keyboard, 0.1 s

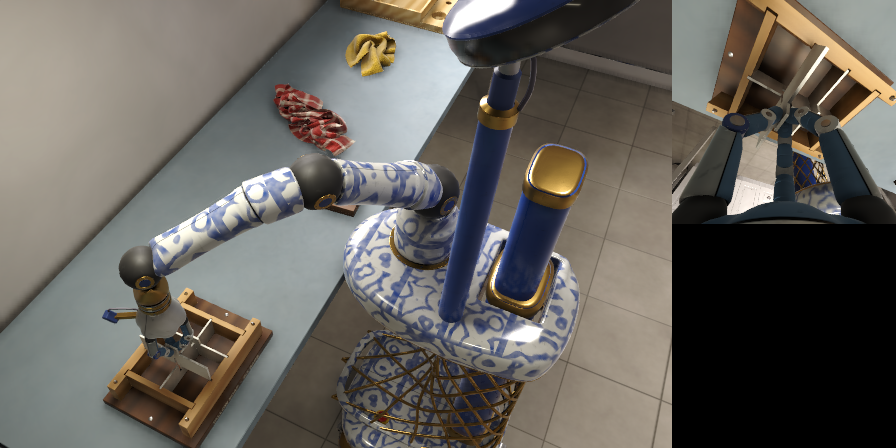R -332 1100 632, 0 100 -3, 44 2 90, 0, tips 0 -9 146, 5 4 146, -5 4 145. Base. Camera 1232, 0 76 65, 100 1 0

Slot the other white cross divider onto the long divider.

> f2 z34
